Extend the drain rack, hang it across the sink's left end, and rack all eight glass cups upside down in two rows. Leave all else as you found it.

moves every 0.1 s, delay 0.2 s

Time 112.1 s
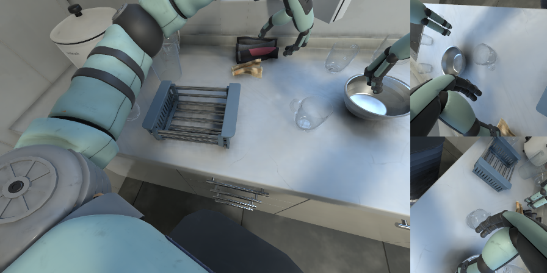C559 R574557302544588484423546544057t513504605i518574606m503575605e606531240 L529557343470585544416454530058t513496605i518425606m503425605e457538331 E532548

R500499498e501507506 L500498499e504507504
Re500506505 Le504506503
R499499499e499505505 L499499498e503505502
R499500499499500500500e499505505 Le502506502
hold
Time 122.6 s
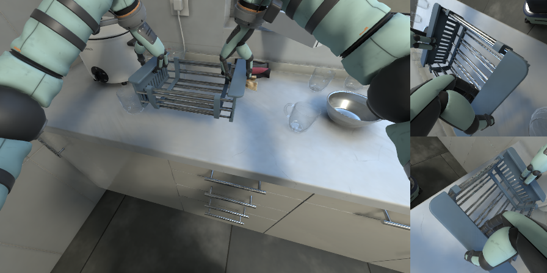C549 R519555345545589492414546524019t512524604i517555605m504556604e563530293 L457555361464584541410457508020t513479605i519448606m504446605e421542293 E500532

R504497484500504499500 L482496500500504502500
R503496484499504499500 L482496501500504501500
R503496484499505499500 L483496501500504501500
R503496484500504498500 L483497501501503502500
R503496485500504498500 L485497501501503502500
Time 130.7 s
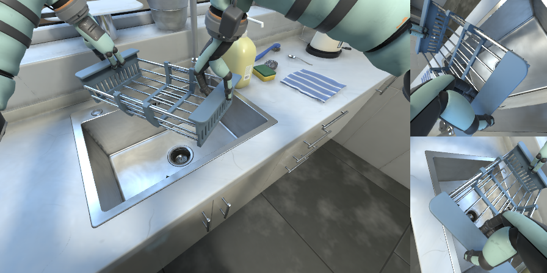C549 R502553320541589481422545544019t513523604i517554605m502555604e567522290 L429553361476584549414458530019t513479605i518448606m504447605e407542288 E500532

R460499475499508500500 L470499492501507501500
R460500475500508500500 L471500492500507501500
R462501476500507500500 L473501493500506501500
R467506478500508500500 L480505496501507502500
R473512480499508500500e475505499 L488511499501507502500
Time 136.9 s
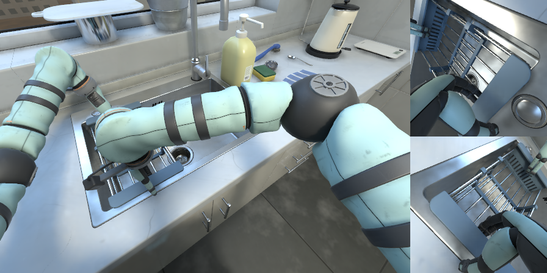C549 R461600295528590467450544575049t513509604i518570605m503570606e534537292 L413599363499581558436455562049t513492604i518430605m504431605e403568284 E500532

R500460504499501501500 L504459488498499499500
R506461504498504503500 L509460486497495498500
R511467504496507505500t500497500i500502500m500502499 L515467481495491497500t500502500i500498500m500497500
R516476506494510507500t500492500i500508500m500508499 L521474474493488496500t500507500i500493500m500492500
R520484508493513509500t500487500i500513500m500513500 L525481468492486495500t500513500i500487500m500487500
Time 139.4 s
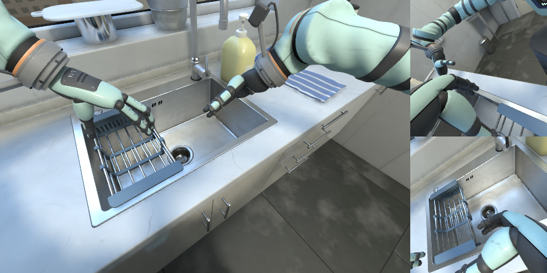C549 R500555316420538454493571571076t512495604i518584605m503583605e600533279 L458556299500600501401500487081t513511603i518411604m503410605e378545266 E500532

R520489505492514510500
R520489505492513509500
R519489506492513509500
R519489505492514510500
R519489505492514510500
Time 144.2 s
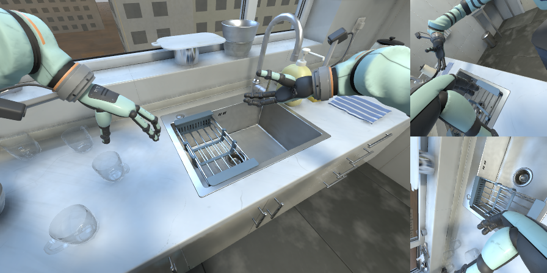C544 R524547337401489509494589545076t512495604i518584605m503583605e621545267 L458561310500600501401500487081t513511603i518411604m503410605e383544273 E500532

B474555523
B476550521
B479544519
B482537516
B486530513
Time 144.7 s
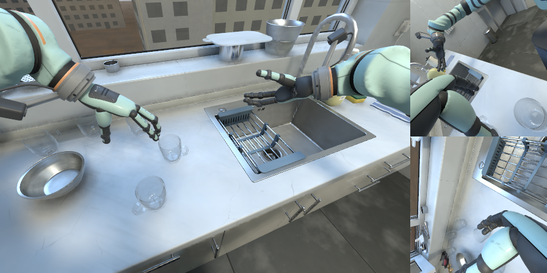C544 R524546337401490509495589545076t512495604i518584605m503583605e621545267 L458561310500600501401501487081t513511603i518411604m503410605e382544273 E500532

B490522509
B494513505
B498505502
B499506503
B498514506
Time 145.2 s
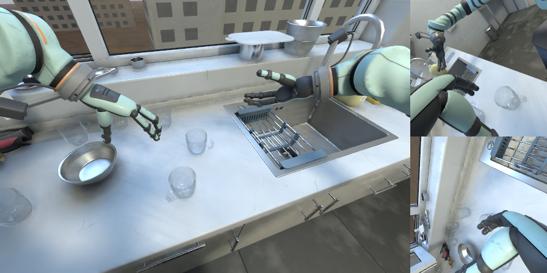C544 R525546337401490509495589545076t512495604i518584605m503583605e619545267 L458561310500600501401501487081t513511603i518411604m503410605e380544272 E500532

B496525509
B494535512
B492543516
B490550519
L501498499 B489556521
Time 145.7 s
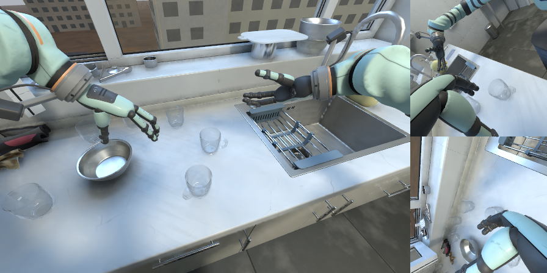C544 R523546336401489509494589545076t512495604i518584605m503583605e618545267 L457561310500600501401500487081t513511603i518411604m503410605e380544271 E500532

B488560523
B488564524
B488566525
B487567525
B487566525
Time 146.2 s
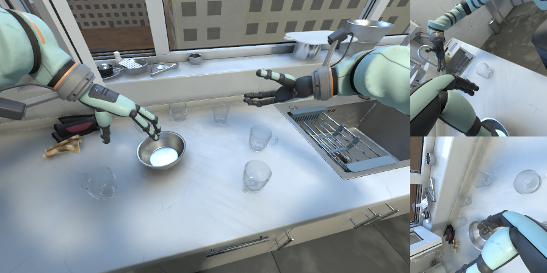C544 R524547337401489509494589545076t512495604i518584605m503583605e621545266 L458561310500600501401500487081t513511603i518411604m503410605e382544273 E500532

B488563524
B488560523
B489555521
B491549519
B493541516
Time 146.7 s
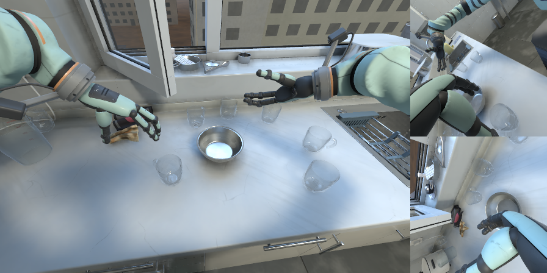C544 R524546337401490509495589545076t512495604i518584605m503583605e621545266 L458561310500600501401500487081t513511603i518411604m503410605e383544272 E500532

B494533512
B495524509
B497514506
B499506503
B501506502
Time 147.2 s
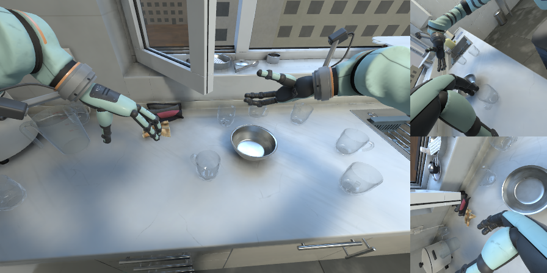C544 R525546337401490509495589545076t512495604i518584605m503583605e619545267 L459561310500600501401501487081t513511603i518411604m503410605e381544272 E500532

B502514504
B502524508
B502534512
B503542516
L496499498 B503550518
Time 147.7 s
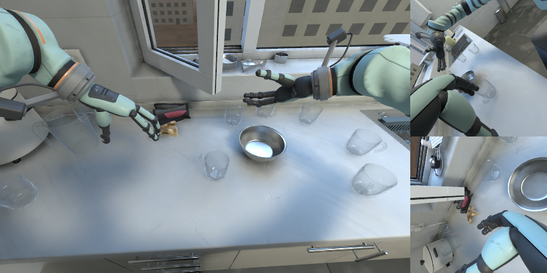C544 R523547337401489509494589545076t512495604i518584605m503583605e617545266 L457561310499600501401500487081t513511603i518411604m503410605e378544271 E500532

B504556520
B504561522
B504565524
B504567525
B504568525
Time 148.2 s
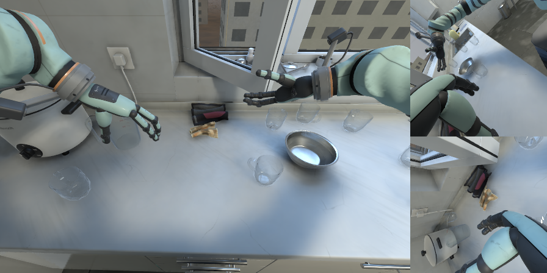C544 R524547337401489509494589545076t512495604i518584605m503583605e620545265 L458561310500600501401500487081t513511603i518411604m503410605e382544272 E500532

B504568525
B504565524
B504562523
B504557521
B503551518
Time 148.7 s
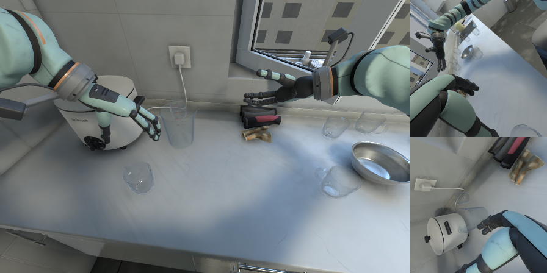C544 R524546337401490509495589545076t512495604i518584605m503583605e622545265 L458561310500600501401500487081t513511603i518411604m503410605e383544272 E500532

B503544516
B503536513
B502527510
B501518507
B501508503
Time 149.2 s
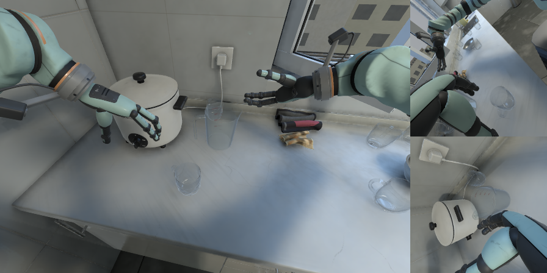C544 R525546337401490509495589545076t512495604i518584605m503583605e620545266 L458561310500600501401501487081t513511603i518411604m503410605e382544271 E500532

hold
hold
hold
hold
hold
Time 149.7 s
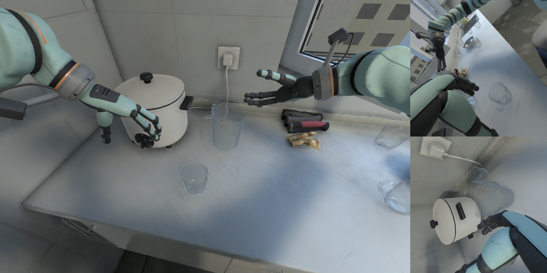C544 R524547337401489509494589545076t512495604i518584605m503583605e616545267 L458561310500600501401500487081t513511603i518411604m503410605e378544271 E500532

R497498498 L505502499
R498498498 L515506500500499500500
R499498498 L527512502500497500500
R498497497 L536516503500496500500
L542520503501496500500
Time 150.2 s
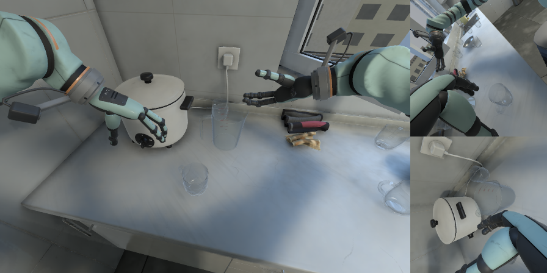C544 R524546337401489509494589545076t512495604i518584605m503583605e617545267 L462564310500600501401500486081t513511603i518411604m503410605e380545273 E500532

L544522503501495500500
L541525502501495499500
L534528501501495499500
L522532500501496499500
L511533500501496499500
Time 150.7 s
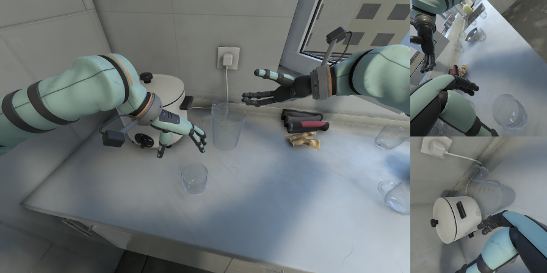C544 R523546336401489509494589545076t512495604i518584605m503583605e616545267 L484576313499600501403500478081t513511603i518411604m503410605e393551285 E500532

L503526500500497500500
L500517499500498500500
L499508498
hold
hold
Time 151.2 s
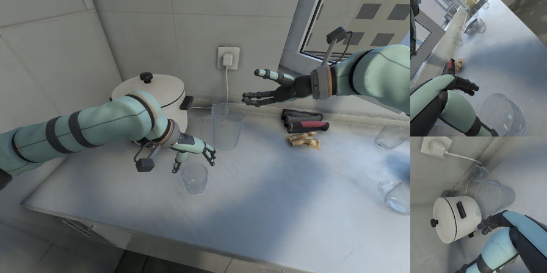C544 R523546336401489509494589545076t512495604i518584605m503583605e617545267 L489591313500600501404500472081t513511603i518411604m503410605e397560288 E500532

hold
L500503499
L501508499500499500500
L501513499500498500500
L501517499
L500518499501499500500
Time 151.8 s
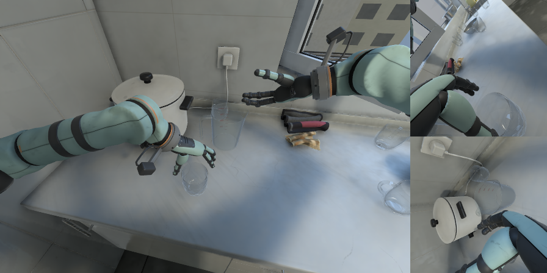C544 R523546336401489509494589545076t512495604i518584605m503583605e617545267 L489593313500600501404500471081t513511603i518411604m503410605e397562287 E500532

L500516499t500497501i499506501m500503500
L500511499t500492501i499511501m500509500
L499507499i500513500m500512500
Lt500501500i500505500m500512500
L500501499t500492502i500503501m500499500
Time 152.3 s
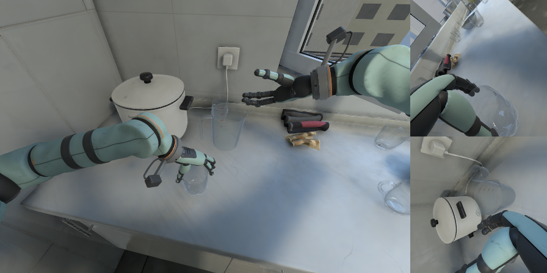C544 R523546336401489509494589545076t512495604i518584605m503583605e617545267 L489602313499600502405500470081t513509604i517418605m503414605e397568286 E500532

Lt501476503i500511502m500500501
Lt502459500i499520500m500505500
Lt502461499i499525500m500510500
Lt502466498i499526499m500511499
Li499527499
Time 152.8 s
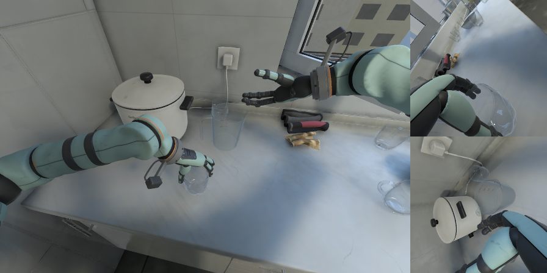C544 R523546336401489509494589545076t512495604i518584605m503583605e617545267 L489603313500600502405500470069t513501605i518420605m503420606e398568286 E500532

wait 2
L499496499
L499489499499500500500
L500476499498498498500
L500465500497496496500e499486502
L499458500494494494500
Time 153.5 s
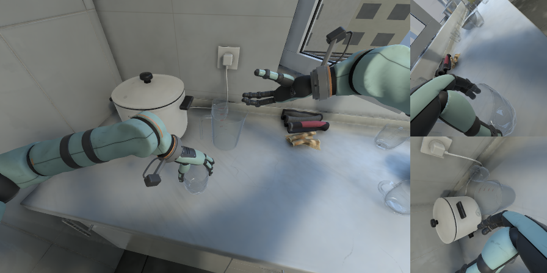C544 R523546336401489509494589545076t512495604i518584605m503583605e617545267 L489600313500600501405500469066t513499605i518420605m503420605e397567286 E500532

L498457502492492491500
L499465505490490490500
L500474507489490489500
L500480509490489489500
L500484510490489489500
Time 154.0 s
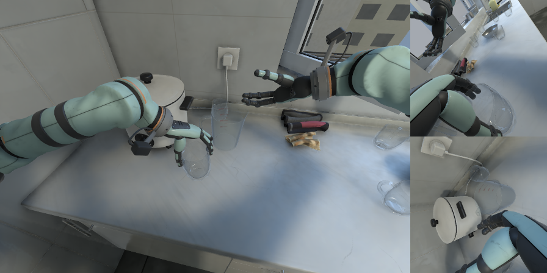C544 R523546336401489509494589545076t512495604i518584605m503583605e617545267 L490581315515598488411508455066t513499605i518420605m503420605e395559287 E500532

L500485509489489489500
L500485509489489489500
L500485509490489489500
L500486509490489489500
L500486508489490489500
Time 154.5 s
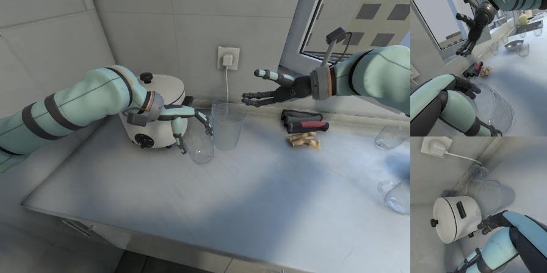C544 R523546336401489509494589545076t512495604i518584605m503583605e617545267 L491572320539588474425514436066t513499605i518420605m503420605e393559285 E500532

L500485509489490489500
L501485509490489489500
L501485508490489489500
L501485508489489489500
L501486508489489489500
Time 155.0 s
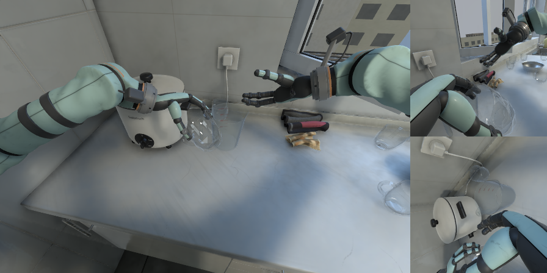C544 R523546336401489509494589545076t512495604i518584605m503583605e617545267 L492564325562572468443513419066t513499605i518420605m503420605e392560284 E500532

L501486508490489489500
L500486507490489489500
L500486507490489489500
L501486507489489489500
L502485508489490489500
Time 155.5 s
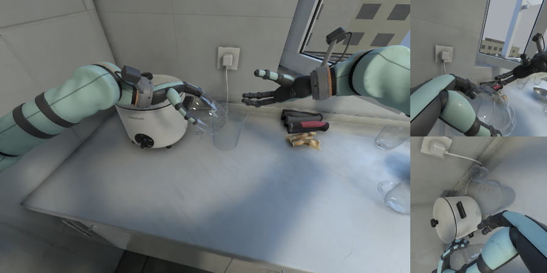C544 R523546336401489509494589545076t512495604i518584605m503583605e617545267 L493557330581551470463505407066t512499605i518420605m503420605e390560283 E500532

L501485507490490489500t503469499i498527500m502511500
R500499499 L501486507490489489500
L502486507489489489500
L502486506490490490500
L501487505491491490500
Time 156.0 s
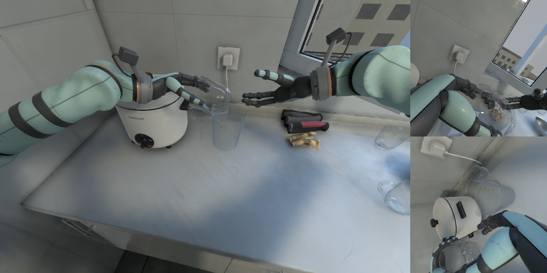C544 R523546336401489509494589545076t512495604i518584605m503583605e617545267 L494549336594527480482491402067t512500605i518420606m504420606e390558282 E500532

L501490504493492492500
L501493502495495495500
hold
L500497499
hold
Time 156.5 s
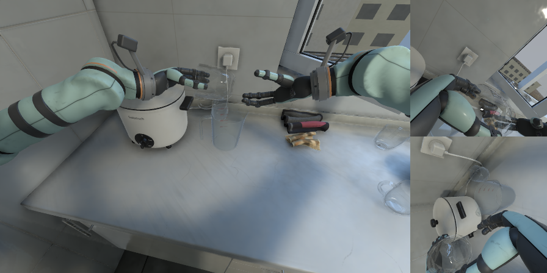C544 R523546336401489509494589545076t512495604i518584605m503583605e617545267 L495544339599512490493479402067t512500605i518420606m504421606e390557283 E500532

Lt504468499i498527499
hold
B500497493
B500491481
B500484468
B500478455
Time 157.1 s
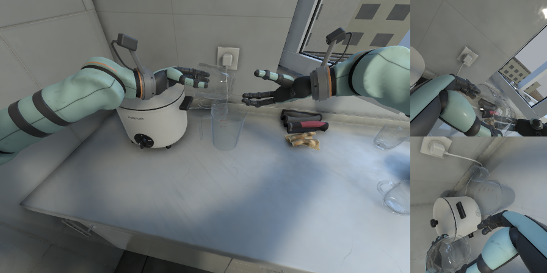C544 R523546336401490509495589545076t512495604i518584605m503583605e617545267 L495544339599512490493479402067t513500605i517420605m504421606e391557283 E500532

B500473445
B500469437
B499466431
B499465427
B499465426
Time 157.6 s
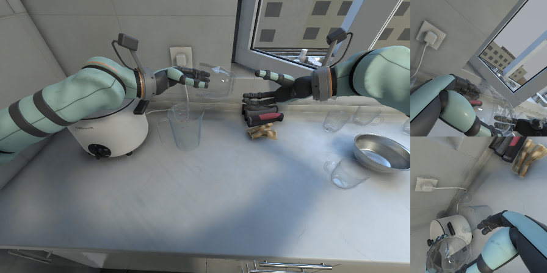C544 R523546336401489509494589545076t512495604i518584605m503583605e617545266 L495544339599512490493479402067t513500605i517420605m504421606e391557283 E500532

B499465427
B499467432
B499471440
B499475449
B500481460
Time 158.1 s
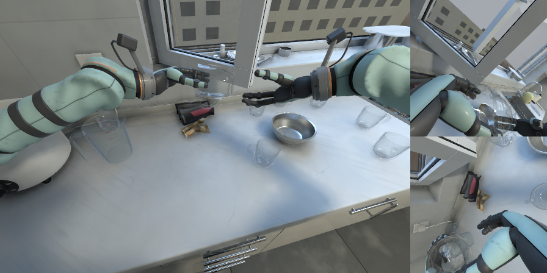C544 R523546336401489509494589545076t512495604i518584605m503583605e616545267 L495544339599513490493479402067t513500605i517420605m504421606e390557283 E500532

B500487473
B500493486
hold
hold
hold
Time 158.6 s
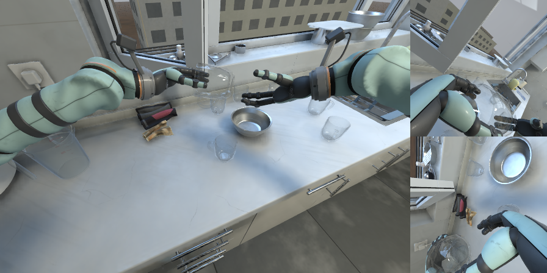C544 R522546336401489509494589545076t512495604i518584605m503583605e615545267 L495544339599513490493479402067t513500605i517420605m504421606e389557283 E500532

hold
hold
hold
Lt502469499m501510500
hold
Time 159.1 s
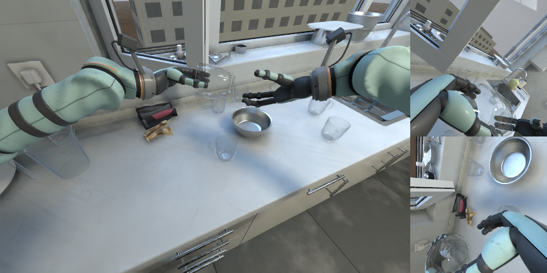C544 R523546336401489509494589545076t512495604i518584605m503583605e617545267 L495544339599512490493479402067t513500605i517420605m504421606e391557283 E500532

hold
hold
R494498499
R488498499501501500500
R480498500
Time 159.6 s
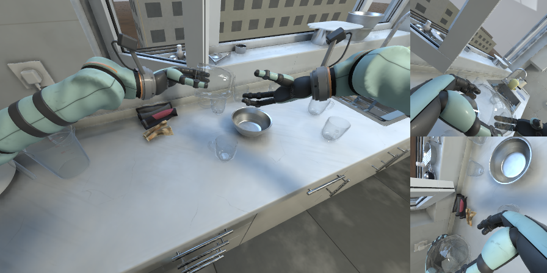C544 R523546336401489509494589545076t512495604i518584605m503583605e617545267 L495544339599512490493479402067t513500605i517421605m503421606e391557283 E500532

R474497501501501500500
R474497501
R479497500t500503500i500496500m500497500
R485498500t500509500i500491500m500492500
R491497499t500512500i500488500m500488500
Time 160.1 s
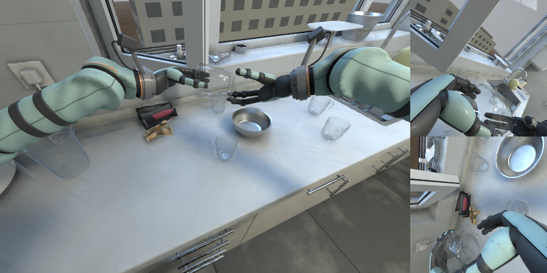C544 R512546337401489510495588547076t512495604i518584605m503583605e612544273 L495544339599512490493479402067t513500605i517421605m503421606e391557283 E500532

R496497499t500505501i500497501m500499500
Rt501514501i499491501m500498500 L501497498
R499496498t502528498i499482500m501493499 L501497498
Rt503535495i499476499m501489499 Lt501477500i499521500m501507499
Ri499476498 L501497498t500492501i500507501m500503500
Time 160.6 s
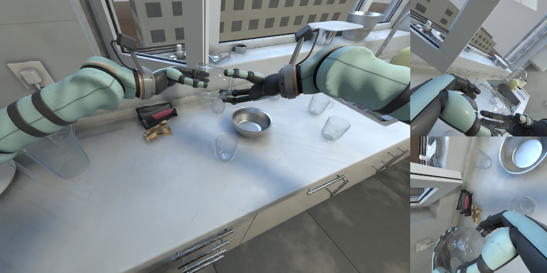C544 R508545338401489510495588546062t512503605i518577606m503577605e609543276 L495543339599512490493479402067t513500605i517421605m503421606e390557283 E500532

R499497499t503534493i499474497m500488498 Lt500501500i500499500m500499500
R499496499 L501497498t500501500i500499500m500499500
L501496498t500501500i500499500m501498500
R499496498t504535494m501489499 Lt500501500i500499500m500498500
R500496498 L500497499t501504500i500496500m500493500
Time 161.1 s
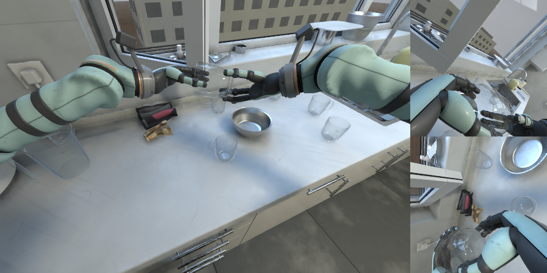C544 R508545338401489510495588547059t512504605i518576606m503575605e609543276 L495543339599512490493479402072t513503605i517418605m503419606e390556283 E500532

R504497498 L495497499t501506499i500494499m500493500
R511499498 L488497500t500506499i501495499
R523500497500500497500 L477497501499498502500m500497499
R534501496500500492500 L467499502498496504500t500501500
R542501495499500488500 L459503502495493506500
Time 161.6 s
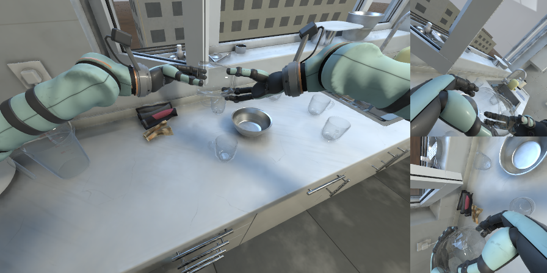C544 R510544337401489510495588547059t512504605i518576606m503575605e610543275 L493542339599512490493479402081t513510604i517412604m503412606e389556282 E500532

R548502495499500484500 L455507503493490509500t500499500
R551503496499499482500 L453509504492489511500
R551503496498499481500 L453510504491488512500
R552503496498500480500 L453511505491487512500
R552503496499500480500 L453511505492487512500
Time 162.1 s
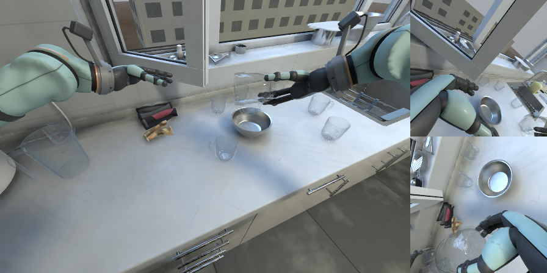C544 R534547336401513510516588545059t512504605i518576606m503575605e618538263 L470545342597525503511470405081t513511603i518410604m503410605e377548270 E500532

R552503496499499481500 L453510504491488512500
R551503496498499481500 L453510504491488512500
R551504497498500480500 L453510505491487512500
R551504497498500480500 L454511506491487512500
R551503496498500481500 L453511506492487512500
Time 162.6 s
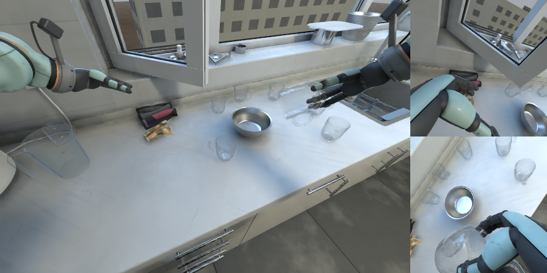C544 R562551334412547508546578543059t512504605i518576606m503575605e621532255 L444553346586547519540460417081t513510603i518410604m503410605e371540259 E500532

R551504496499500480500 L454511505492487512500
R551504496499500480500 L454511505491487512500
R551504496498499480500 L454511506491487512500
R551504496498499480500 L454511506491487512500
R550504496499500480500 L454511506491488512500
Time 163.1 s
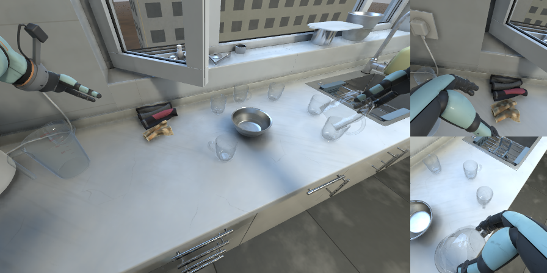C544 R591555333435575506570558541058t513504605i518576606m503575605e623530250 L418560349568568528566459437081t513510603i518410604m503410605e370537256 E500532

R550505496499500480500 L454511506491488512500
R550505496498500481500 L455511507492487513500
R550505496498500481500 L455512507492487513500
R550505496499500480500 L455512507491487512500
R548505496499500480500 L454512507491487512500
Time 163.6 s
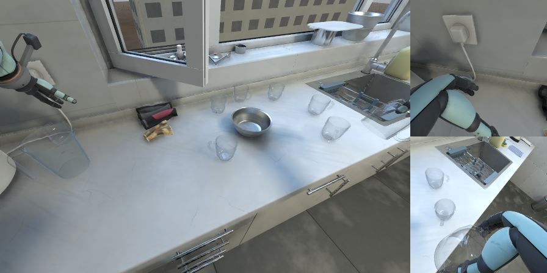C544 R619559331465594503586531541058t513504605i518576606m503575605e624531248 L391568353544585528587468462081t513510603i518410604m503410605e372537260 E500532

R544505496499500482500 L455513507492487513500
R533503497499500487500 L459516508492487513500
R521501498499500491500 L465520509492488512500
R511499499500500495500 L477527509492489512500
R503498499 L488532509493490511500
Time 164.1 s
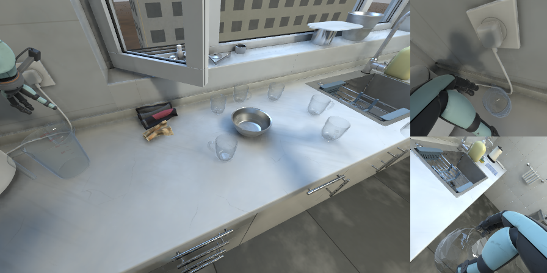C544 R644563330496600500591504541058t513504605i518576606m503575605e625532245 L366576357518596520598484489081t513510603i518410604m503410605e378540270 E500532

L496528507495492508500
L501519504497495506500
L502509501
L501502499
hold
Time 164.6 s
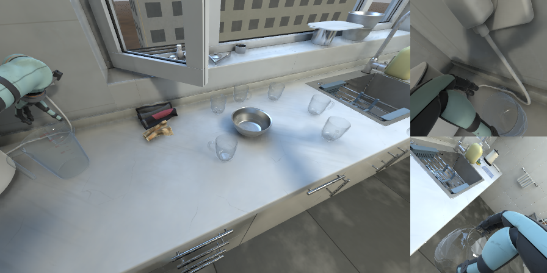C544 R647563329500600500591500541058t513504605i518576606m503575605e625532245 L358590361500600510600499506081t513510603i518410604m503410605e389547282 E500532

hold
L499503500500499500500
L499508501
L499513502500499500500
L499517502
